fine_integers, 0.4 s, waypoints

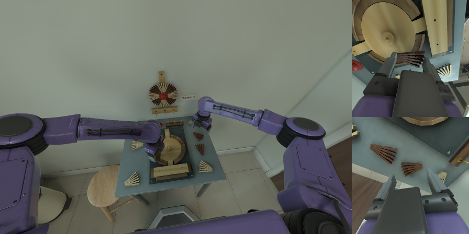R 541 -213 872, 0 1 -100, 79 62 0, 84. L 429 51 866, 2 -2 -100, -87 50 -3, 71. Base. Camera 129 -11 1461, 67 -9 -73, -13 -99 0
54122,-21330,87152,-13685,-28207,-45,8400,42885,5126,86567,-15694,27097,-383,7129,0,0,0

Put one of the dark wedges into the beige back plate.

54915,-21433,84552,-12953,-28558,-38,8400,42824,3117,85367,-12144,28802,-481,6135,42,0,4
